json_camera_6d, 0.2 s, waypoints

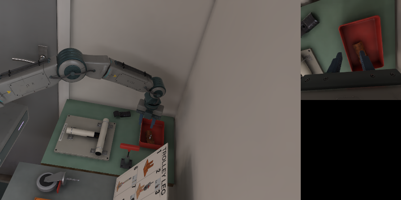R -19 108 1366, -19 71 68, 96 29 -4, 44. Base. Camera 1041, 19 -74 -65
{"arm": {"position": [-0.019, 0.108, 1.366], "rotation": [0.229, -0.642, 0.732, 0.955, 0.293, -0.042], "gripper": 0.044}, "base": [0.000, 0.000, 0.000]}

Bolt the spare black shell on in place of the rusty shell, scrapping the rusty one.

{"arm": {"position": [-0.085, 0.053, 1.408], "rotation": [0.765, -0.406, 0.500, 0.633, 0.615, -0.469], "gripper": 0.044}, "base": [0.000, 0.000, 0.000]}
